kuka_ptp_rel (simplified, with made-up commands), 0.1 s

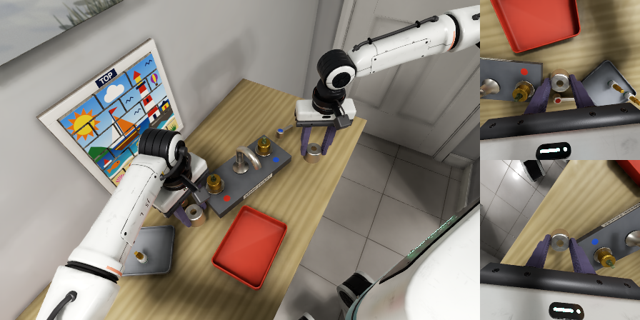R joints 113 26 -114 97 110 -75 98, 462 -107 78, 1 0 -100, 56 83 0, 46. L joints 102 49 -100 96 -83 88 -112, 485 260 72, 0 0 -100, -37 93 0, 46. Torso joints 334. Base. Camera 174 281 660, 52 -28 -81, -54 -84 -6

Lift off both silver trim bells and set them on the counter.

R: PTP_REL {A1 -0.94, A2 0.22, A3 -0.94, A4 1.05, A5 -1.53, A6 1.64, A7 2.09}
R: GRIP(35.8)
L: PTP_REL {A1 -1.08, A2 0.25, A3 -0.55, A4 0.25, A5 -0.86, A6 -1.40, A7 -0.41}
L: GRIP(36.1)
SET_torso({t1 0.9})
